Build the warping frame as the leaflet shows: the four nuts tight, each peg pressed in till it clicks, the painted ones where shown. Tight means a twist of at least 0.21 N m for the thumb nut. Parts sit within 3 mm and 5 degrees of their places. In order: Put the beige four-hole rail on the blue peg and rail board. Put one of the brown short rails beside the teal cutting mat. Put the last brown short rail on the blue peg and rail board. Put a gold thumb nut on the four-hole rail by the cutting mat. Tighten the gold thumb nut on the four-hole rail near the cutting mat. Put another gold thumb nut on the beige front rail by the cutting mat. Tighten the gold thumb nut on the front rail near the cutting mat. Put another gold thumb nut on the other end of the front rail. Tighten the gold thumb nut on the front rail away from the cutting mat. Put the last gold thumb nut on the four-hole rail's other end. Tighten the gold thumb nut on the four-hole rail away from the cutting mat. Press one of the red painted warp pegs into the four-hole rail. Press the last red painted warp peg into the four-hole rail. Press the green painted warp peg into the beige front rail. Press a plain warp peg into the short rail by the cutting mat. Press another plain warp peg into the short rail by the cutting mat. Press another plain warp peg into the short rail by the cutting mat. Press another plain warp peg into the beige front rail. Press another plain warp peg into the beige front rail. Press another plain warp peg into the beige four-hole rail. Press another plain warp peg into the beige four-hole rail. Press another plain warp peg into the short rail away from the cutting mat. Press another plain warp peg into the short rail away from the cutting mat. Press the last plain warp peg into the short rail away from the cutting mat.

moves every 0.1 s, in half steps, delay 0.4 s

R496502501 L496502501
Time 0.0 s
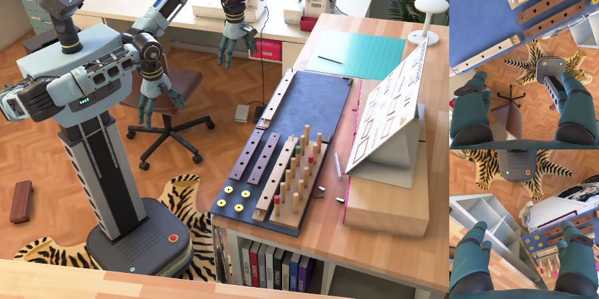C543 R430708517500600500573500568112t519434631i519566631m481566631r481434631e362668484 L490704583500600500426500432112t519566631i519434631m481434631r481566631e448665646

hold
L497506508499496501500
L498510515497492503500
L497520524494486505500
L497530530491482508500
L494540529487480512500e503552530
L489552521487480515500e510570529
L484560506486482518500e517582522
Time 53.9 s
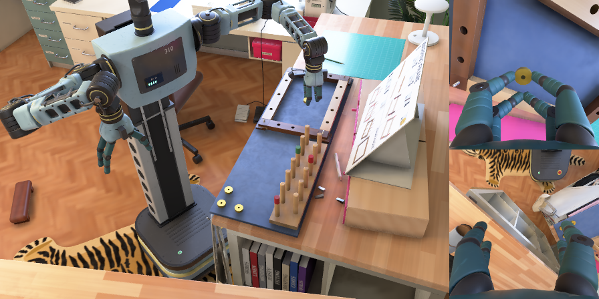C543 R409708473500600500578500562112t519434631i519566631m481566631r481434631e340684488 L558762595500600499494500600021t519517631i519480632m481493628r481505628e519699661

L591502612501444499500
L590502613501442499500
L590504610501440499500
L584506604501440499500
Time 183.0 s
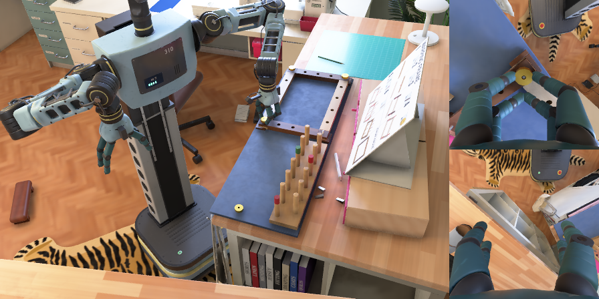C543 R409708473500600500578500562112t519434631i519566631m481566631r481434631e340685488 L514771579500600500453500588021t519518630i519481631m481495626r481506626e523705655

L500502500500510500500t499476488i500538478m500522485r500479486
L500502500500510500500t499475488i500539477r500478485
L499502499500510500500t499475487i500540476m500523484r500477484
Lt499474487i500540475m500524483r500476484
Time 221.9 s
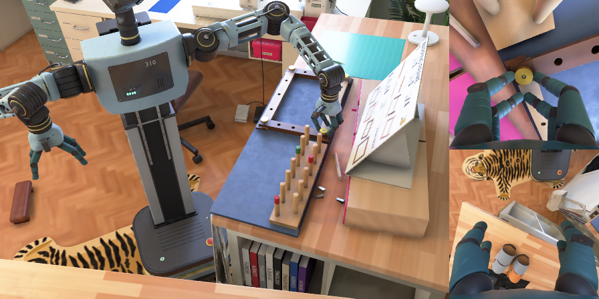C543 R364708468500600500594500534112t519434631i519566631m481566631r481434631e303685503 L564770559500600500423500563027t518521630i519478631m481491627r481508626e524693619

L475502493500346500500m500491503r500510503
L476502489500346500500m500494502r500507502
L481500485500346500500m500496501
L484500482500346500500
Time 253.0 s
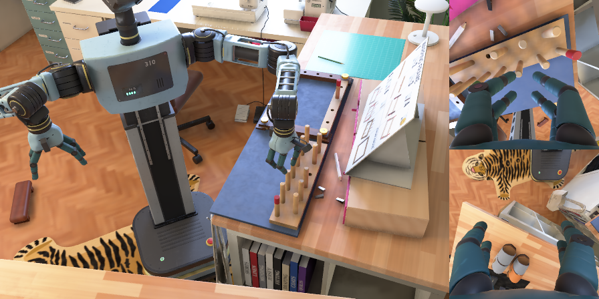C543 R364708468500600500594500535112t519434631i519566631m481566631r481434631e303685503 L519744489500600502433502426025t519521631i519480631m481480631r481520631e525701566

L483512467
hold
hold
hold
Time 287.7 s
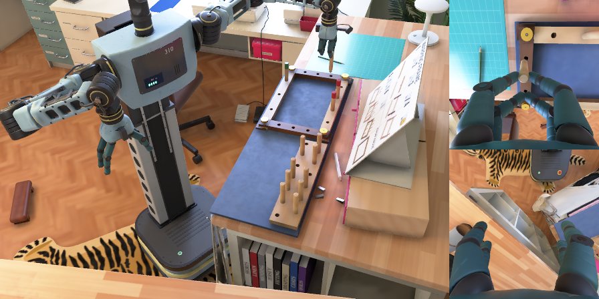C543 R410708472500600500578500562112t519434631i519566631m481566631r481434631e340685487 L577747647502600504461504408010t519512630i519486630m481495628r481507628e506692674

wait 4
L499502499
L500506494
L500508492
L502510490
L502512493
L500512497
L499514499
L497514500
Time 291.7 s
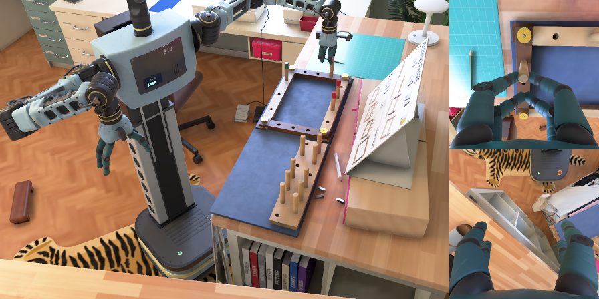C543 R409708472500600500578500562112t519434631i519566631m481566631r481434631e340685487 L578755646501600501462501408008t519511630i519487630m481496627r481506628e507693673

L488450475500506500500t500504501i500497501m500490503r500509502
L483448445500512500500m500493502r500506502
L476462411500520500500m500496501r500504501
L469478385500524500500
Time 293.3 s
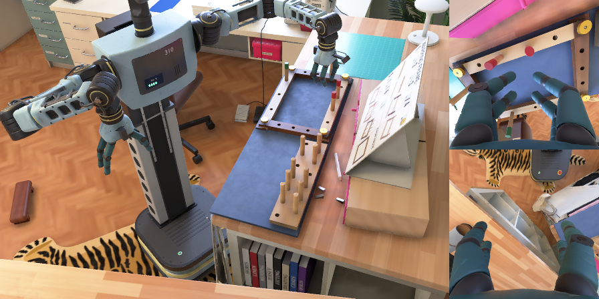C543 R410708472500600500578500562112t519434631i519566631m481566631r481434631e341685487 L566744595500600501432501427025t519521631i519480631m481480631r481521631e522698656

L464500362499528499500t500499500i500499500
L462502364499528499500i500499500
L464504371499526499500i500499500
L466506382499522499500
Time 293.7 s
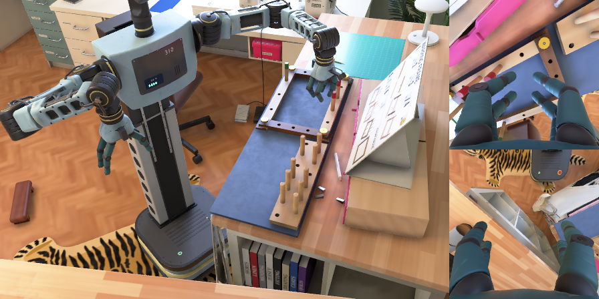C543 R410708472500600500578500562112t519434631i519566631m481566631r481434631e340685487 L561745573500600501421501439025t519521631i519480631m481480631r481521631e528702641

L473512408499518499500i500501500
L482516435497516500500
L489514464
L494510484
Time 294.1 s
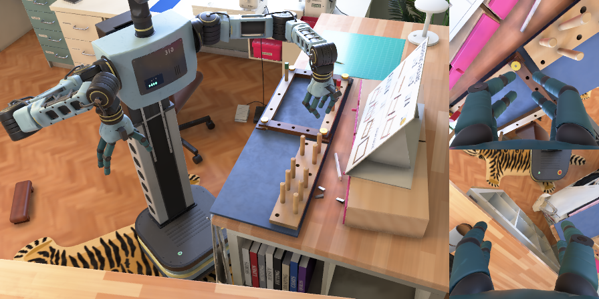C543 R410708472500600500578500562112t519434631i519566631m481566631r481434631e340685487 L555745550500600501412501452025t519520631i519479631m481480631r481521631e532704622

hold
hold
L499502501500500500500
hold
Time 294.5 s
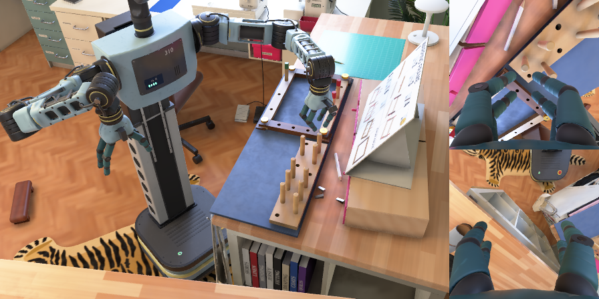C543 R409708472500600500578500562112t519434631i519566631m481566631r481434631e340685487 L552746537500600501408500461024t519520631i519480631m481480631r481521631e531705610

hold
L500502503
hold
hold
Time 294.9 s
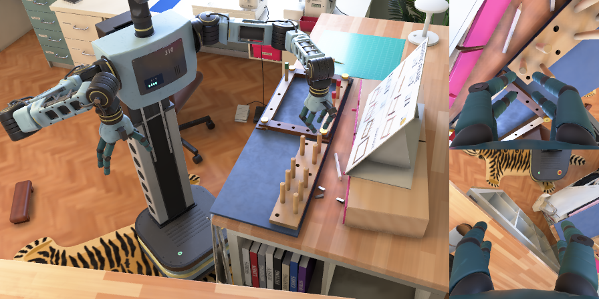C543 R409708472500600500578500562112t519434631i519566631m481566631r481434631e340685487 L552747537500600500408500461024t519520631i519480631m481480631r481521631e531705610

hold
hold
L500502503
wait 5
L498512504
L500524506
L500534506
L501538504
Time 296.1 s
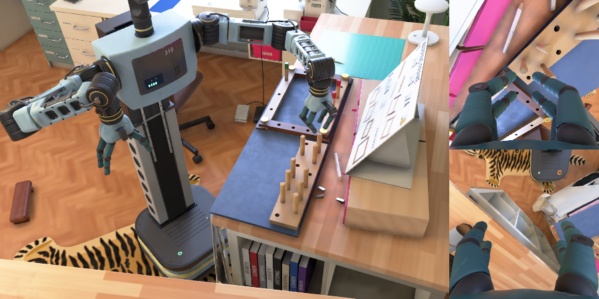C543 R410708472500600500578500562112t519434631i519566631m481566631r481434631e340685487 L552747537500600500408500461024t519520631i519480631m481480631r481521631e531705610

L500536503
L500530503t500496500i500505500m500504500r500495500
L499522501r500490500
Lt500495500i500505500m500504500r500496500
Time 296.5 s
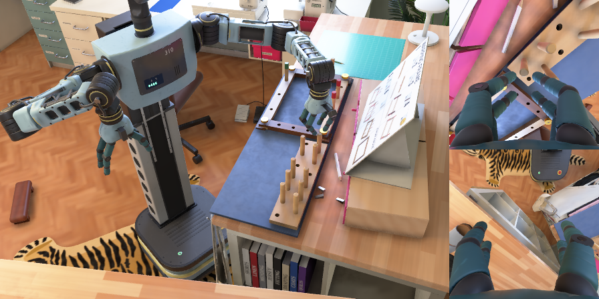C543 R409708472500600500578500562112t519434631i519566631m481566631r481434631e340685487 L552751537500600500408500461024t519520631i519480631m481480631r481521631e531706610

L499506501t500495500i500505500m500504500r500496500
Lt500496500i500504500m500504500r500497500
L498498504t500501500i500501500m500504500
L498490504t500494498i500510496m500508497r500492497
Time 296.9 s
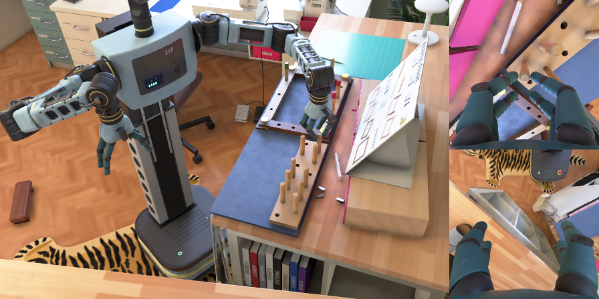C543 R410708472500600500578500562112t519434631i519566631m481566631r481434631e340685487 L552755537500600500408500461017t519517631i519484631m481483631r481515631e531708611

L500474503t500482491i500527485m500524487r500476487
L500462508t500472484i500539473m500535475r500465475
L498460545t500472483i500540471m500531476r500469476
L494468589500502497500t500473484m500530477
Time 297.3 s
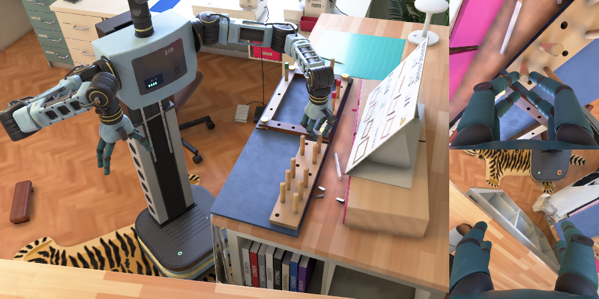C543 R409708472500600500578500562112t519434631i519566631m481566631r481434631e340685487 L552755537500600500408500461014t518515631i519485632m481487631r481512631e531708611

L494478624t500473484i500541469m500531476r500469475
L493488644t500472483i500542468m500531475r500469474
L496496653
L496500653
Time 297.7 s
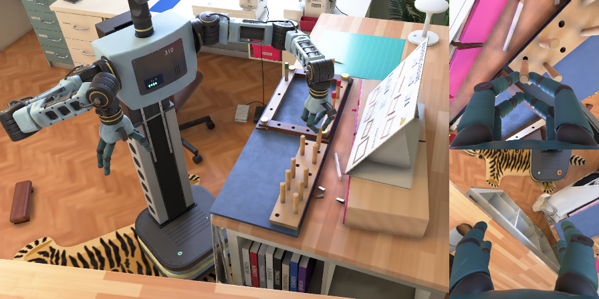C543 R410708472500600500578500562112t519434631i519566631m481566631r481434631e340685487 L552749541500600500408500461009t519512630i519487631m481495627r481504627e531706613

L499502653503500500500
L501502653
L504502653
L510502653503498500500
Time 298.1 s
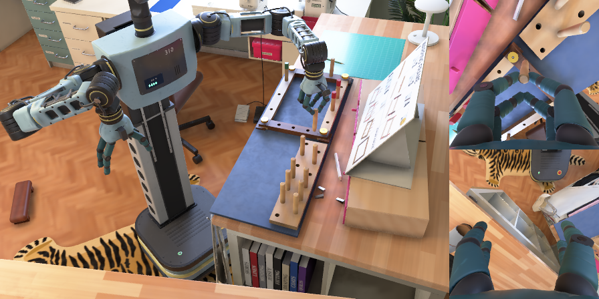C543 R410708472500600500578500562112t519434631i519566631m481566631r481434631e340685487 L551747563502600499407502462008t518512630i519487631m481495627r481504627e530704634

L514502652
L520502652503500500500e422468587
L524502651501500499500e420478578
L527500648501500499500e425478563
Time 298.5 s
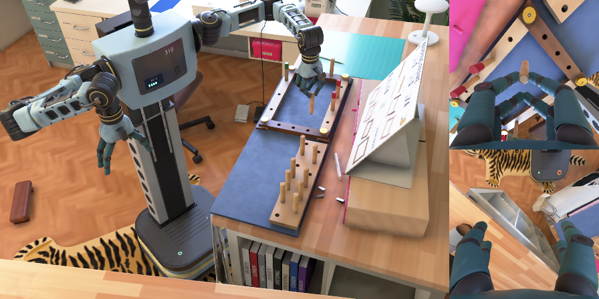C543 R410708472500600500578500562112t519434631i519566631m481566631r481434631e340685487 L552747587503600500407502462008t518512630i519487631m481495627r481504627e522699655

L531502647e430482553
L534502647503500497500e436484542
L539500646e445486534
L539500643e458494525
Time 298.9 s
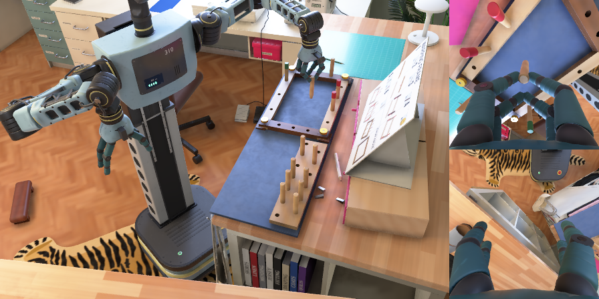C543 R410708472500600500578500562112t519434631i519566631m481566631r481434631e340685487 L556747611503600500408503462008t518512630i519487631m481495627r481504627e509693671

L538500633
L533502616
L526502590
L517502563
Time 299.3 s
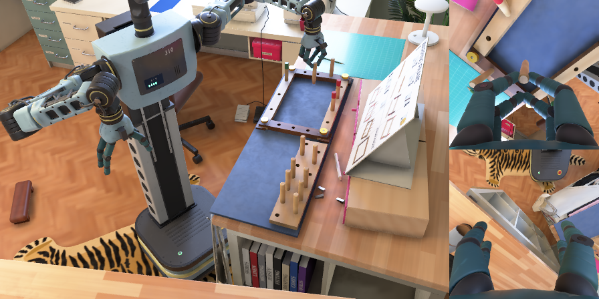C543 R410708472500600500578500562112t519434631i519566631m481566631r481434631e341685487 L562747634504600501408504462008t518512630i519487631m481495627r481504627e499690679

L508500536i500542467m500532475r500468474
L503500519
hold
hold
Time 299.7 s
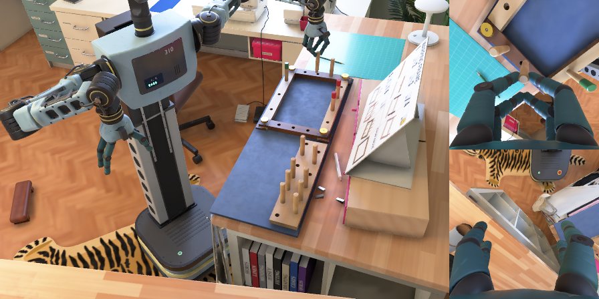C543 R410708472500600500578500562112t519434631i519566631m481566631r481434631e341685487 L566747651504600501408504462008t518512630i519487631m481495627r481504627e494690681

L497502500501500499500
L497502500
hold
hold
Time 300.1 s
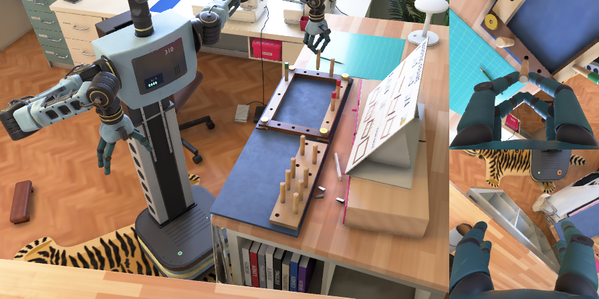C543 R410708472500600500578500562112t519434631i519566631m481566631r481434631e341685487 L568747656504600501408504462008t518512630i519487631m481495627r481504627e494690681

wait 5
L496500498
Lt500473484
hold
hold
hold
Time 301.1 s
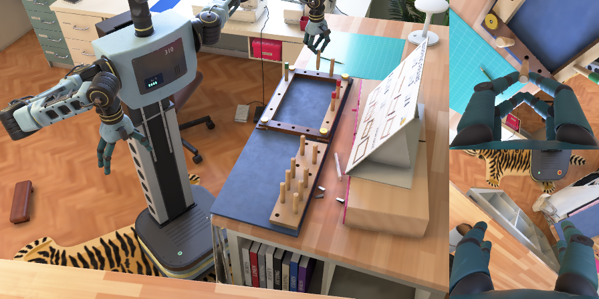C543 R410708472500600500578500562112t519434631i519566631m481566631r481434631e341685487 L568747656504600502408505462008t518512630i519487631m481495627r481504627e494690681

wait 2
L499504499
L499506496
L499510493
L500512492
L499512493
L499512496
